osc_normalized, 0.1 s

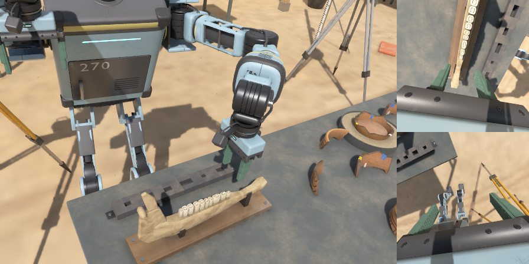R 326 -207 1162, 0 0 -100, 0 -100 0, 110. L 620 206 990, 0 0 -100, -99 -15 0, 52. Camera 1111 -160 1571, -69 36 -62, 38 92 11

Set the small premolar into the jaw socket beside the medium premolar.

[0.000, 0.000, 0.000, 0.000, 0.000, 0.000, -1.00, -0.011, -0.003, 0.041, 0.000, 0.000, 0.000, 0.06]
